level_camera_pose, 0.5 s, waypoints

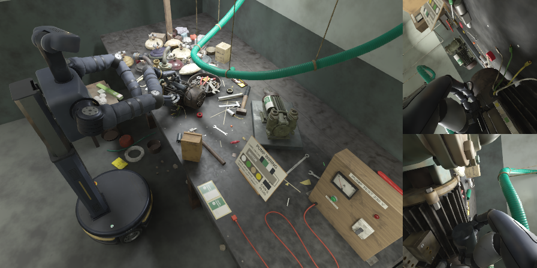R -160 993 1347, 62 76 -21, 44 -11 89, 39, tips 14 17 125, 24 72 126, 6 70 125, -10 44 56, -22 42 51. L -167 1037 1290, 57 8 82, -82 -4 57, 12, tips 14 -31 123, 24 -62 126, 5 -55 123, -10 -43 56, -22 -42 51. Base. Camera 1932, 0 73 68, 100 0 0
R460748587562576479544489589039t500500500i500500500m500500500r500500500l500500500 L458759572557508582418496557012t500500500i500500500m500500500r500500500l500500500 B500500500

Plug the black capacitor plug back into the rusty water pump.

R459749587561576479544490589024t501529493i499487497m500489497 L458762573557508582418495557000t505473489i497519493m500504498r500499500l501501501
